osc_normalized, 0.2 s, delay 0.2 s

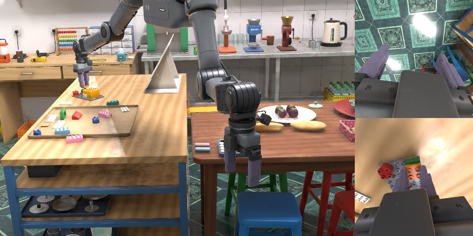R 159 -832 906, 0 0 -100, -93 -38 0, 25. L 203 737 1000, 0 0 -100, 0 -100 0, 94. Base. Camera 852 1653 1527, -43 -85 -31, -89 46 -3

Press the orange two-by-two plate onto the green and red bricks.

[0.003, 0.004, -0.023, 0.000, 0.000, 0.000, 1.00, 0.000, 0.000, 0.000, 0.000, 0.000, 0.000, -1.00, 0.000, 0.000, 0.000]
